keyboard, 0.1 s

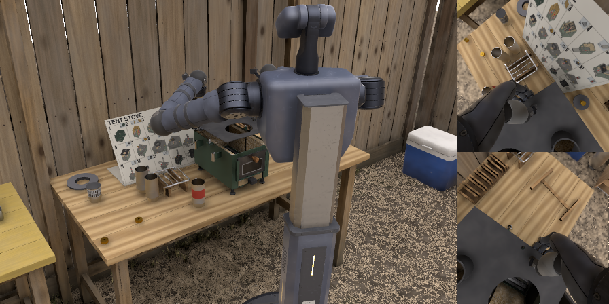R 117 843 1947, -56 78 -27, 61 61 50, 6, tips 16 53 120, 21 78 126, 4 71 125, -12 72 122, -28 77 110. L -111 846 1925, 45 76 46, 66 -63 40, 8, tips 16 -53 120, 21 -80 127, 4 -72 126, -13 -73 122, -28 -79 108. Base. Camera 1836, 0 46 89, 100 -1 0

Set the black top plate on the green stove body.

R> a1 f4 s1 i1 x6 index 0 1 0 L> f4 s3 x2
